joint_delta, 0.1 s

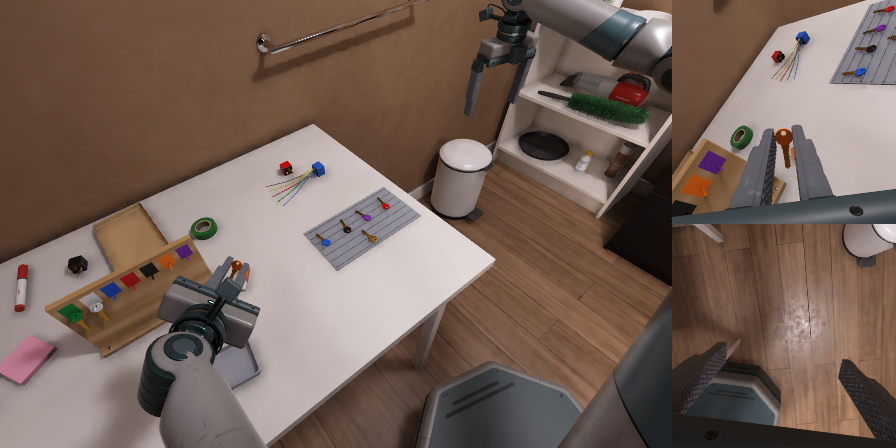R joints 42 13 -29 71 29 -104 23, 688 -209 164, 0 0 -100, 0 -100 0, 128. L joints -26 30 28 97 90 -43 84, 459 527 144, 83 -28 -48, -50 -73 -46, 19. Torso joints 930. Base. Camera 46 458 655, 64 -20 -74, -37 -93 -6

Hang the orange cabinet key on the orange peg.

L502453545482536540527493 B500500500
